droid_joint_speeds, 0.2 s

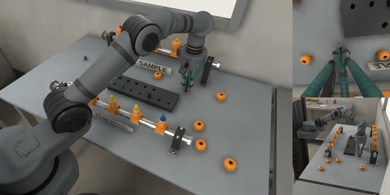R joints 15 15 52 54 -24 86 -91, 642 -280 31, 4 -1 -100, -58 81 -3, 11. Torso joints 675. Base. Camera -2 -379 600, 64 30 -71, 43 -90 1

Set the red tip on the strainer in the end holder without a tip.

[0.17, -0.24, -0.13, -0.36, -0.26, 0.63, -0.18, 0.93, 0.000, 0.000, 0.000, 0.00]
